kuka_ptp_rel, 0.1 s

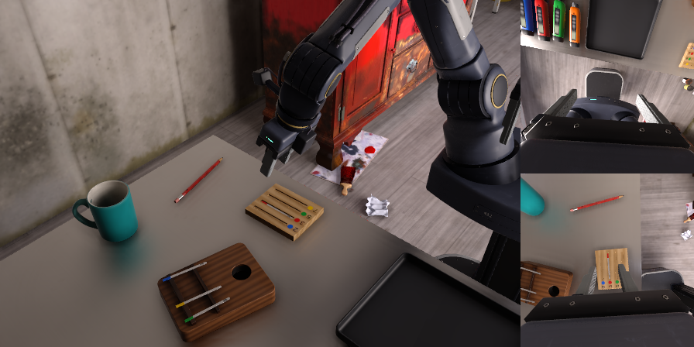R joints 9 21 0 86 -42 72 97, 476 -416 133, -1 -34 -94, -100 5 -1, 40. L joints -49 25 -6 76 -12 93 44, 377 -11 277, 0 0 -100, 0 -100 0, 110. Torso joints 466. Camera 1035 8 689, -59 -49 -64, -61 79 -4

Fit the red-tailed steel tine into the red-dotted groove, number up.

END
